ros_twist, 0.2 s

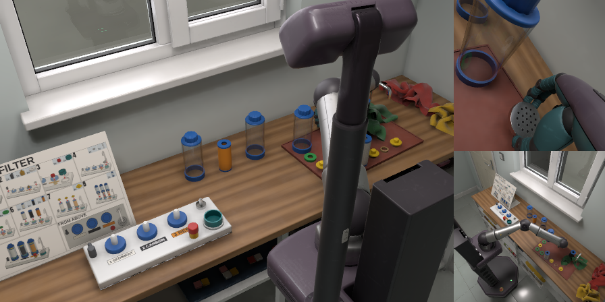R 604 -394 858, 0 0 -100, 87 49 0, 49, tips 15 13 124, 23 77 125, 6 77 126, -10 41 57, -22 41 52. Base. Camera -507 595 1868, 70 -37 -61, -49 -87 -4

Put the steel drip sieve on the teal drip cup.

twist: {linear: {x: -0.013, y: 0.040, z: 0.215}, angular: {x: 0.00, y: 0.00, z: 0.06}}
gripper: {position: 0.034}
thumb: {thumb_x: -0.003, thumb_y: 0.005, thumb_z: 0.000}
index: {index_x: 0.000, index_y: 0.000, index_z: 0.000}
middle: {middle_x: 0.000, middle_y: 0.000, middle_z: 0.000}
ring: {ring_x: 0.000, ring_y: 0.000, ring_z: 0.000}
little: {little_x: 0.000, little_y: 0.000, little_z: 0.000}
cmd_vel: {linear: {x: 0.000, y: 0.000}, angular: {z: 0.00}}
